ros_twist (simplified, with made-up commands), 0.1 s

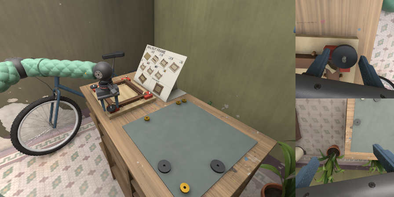R 678 -419 483, 0 0 -100, 0 100 0, 110. L 633 238 60, 0 -1 -100, -90 44 0, 60. Base. Camera 284 -330 519, 64 55 -54, 64 -77 -3

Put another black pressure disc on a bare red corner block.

right_twist: {linear: {x: 0.000, y: 0.000, z: 0.000}, angular: {x: 0.00, y: 0.00, z: 0.00}}
right_gripper: {position: 0.110}
left_twist: {linear: {x: 0.007, y: 0.007, z: 0.036}, angular: {x: 0.00, y: 0.00, z: 0.00}}
left_gripper: {position: 0.058}
cmd_vel: {linear: {x: 0.000, y: 0.000}, angular: {z: 0.00}}
